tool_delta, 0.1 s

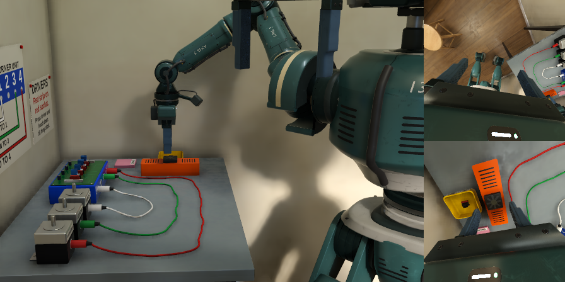R -122 357 1282, 0 100 0, 6 0 -100, 63. L 84 56 577, 0 100 0, -73 0 69, 110. Base. Camera 438, 0 26 97, 100 0 0

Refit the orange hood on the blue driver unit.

R504498503500500499500 L500500500 B500500500
